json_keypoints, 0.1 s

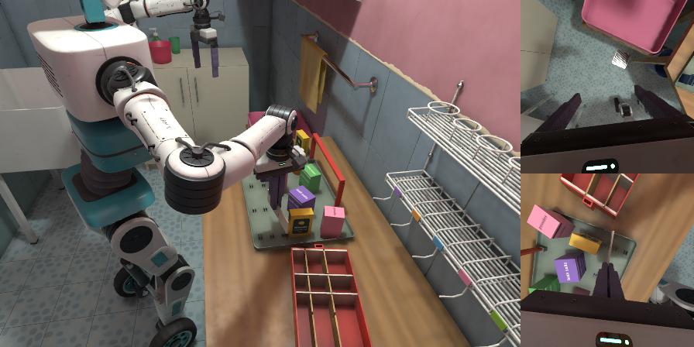R 287 -443 98, 1 0 -100, -94 34 -1, 2. L 521 257 226, 0 0 -100, 0 -100 0, 128. Base. Camera -160 -888 687, 52 60 -61, 76 -65 2
{"right": {"points": [286.0, -442.9, 218.1, 297.2, -446.7, 98.2, 276.7, -439.3, 98.0]}, "left": {"points": [520.5, 257.2, 346.2, 520.6, 183.0, 226.3, 520.4, 331.0, 226.2]}, "base": [0.0, 0.0, 0.000]}

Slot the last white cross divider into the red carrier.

{"right": {"points": [258.3, -457.0, 221.1, 268.1, -459.3, 101.1, 248.5, -455.5, 101.1]}, "left": {"points": [520.8, 257.0, 345.8, 520.9, 183.0, 225.8, 520.7, 331.0, 225.8]}, "base": [0.0, 0.0, 0.001]}
